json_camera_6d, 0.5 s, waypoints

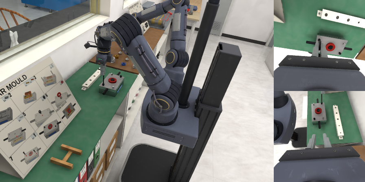R -68 -272 1372, -28 94 -18, -95 -26 15, 25. L -187 -102 1155, -13 82 56, 18 -54 82, 6. Base. Camera 724, 13 -82 -56
{"right": {"position": [-0.068, -0.272, 1.372], "rotation": [-0.100, -0.211, -0.972, -0.953, -0.259, 0.155], "gripper": 0.025}, "left": {"position": [-0.187, -0.102, 1.155], "rotation": [-0.976, -0.206, 0.074, 0.176, -0.538, 0.824], "gripper": 0.006}, "base": [0.000, 0.000, 0.000]}

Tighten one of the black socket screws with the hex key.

{"right": {"position": [-0.068, -0.272, 1.372], "rotation": [-0.100, -0.211, -0.972, -0.953, -0.260, 0.155], "gripper": 0.025}, "left": {"position": [-0.184, -0.104, 1.148], "rotation": [-0.723, 0.307, -0.619, -0.678, -0.487, 0.551], "gripper": 0.000}, "base": [0.000, 0.000, 0.000]}
